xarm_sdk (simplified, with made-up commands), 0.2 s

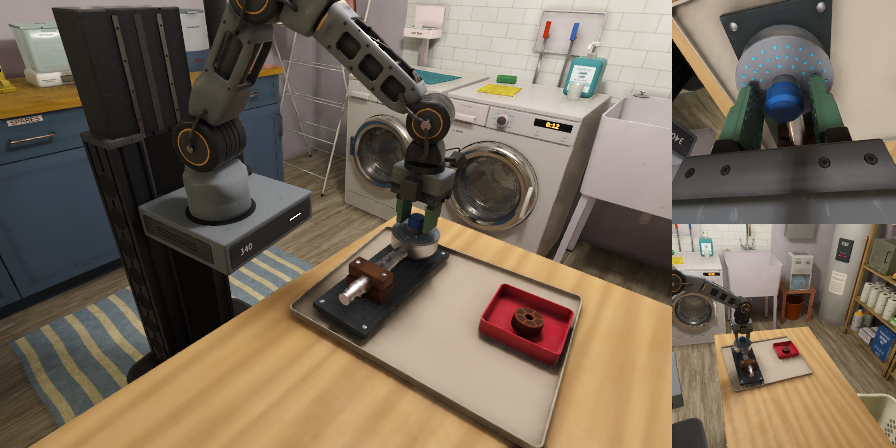R 501 85 104, 1 0 -100, 99 -13 1, 45. Base. Camera 709 -528 468, -46 73 -52, 84 54 2
arm.set_servo_cartesian([501.4, 84.6, 103.7, 179.6, 0.2, 82.6])
arm.set_gripper_position(403)
base.move(0.0, 0.0, 0.0)

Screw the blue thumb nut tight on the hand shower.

arm.set_servo_cartesian([501.8, 85.6, 112.2, 179.7, 0.1, 82.7])
arm.set_gripper_position(629)
base.move(0.1, 0.0, 0.0)
